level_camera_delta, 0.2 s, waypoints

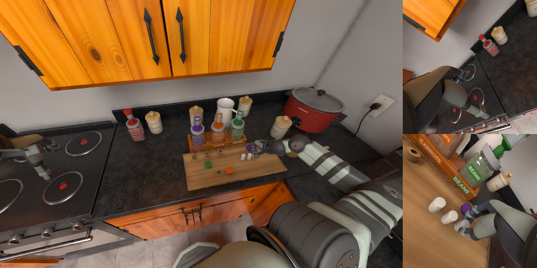R 295 627 447, 0 100 0, -10 0 99, 15, tips 12 24 105, 21 51 106, 5 53 106, -8 34 56. L -389 317 198, 0 100 0, 43 0 -90, 81, tips 13 10 103, 18 -89 104, 3 -89 105, -11 -90 102. Base. Camera 668, 0 73 68, 100 0 0

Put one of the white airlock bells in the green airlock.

R500500500500500500485t501506498i499498498m500498498r500500499 L500500500500500500500 B500500500
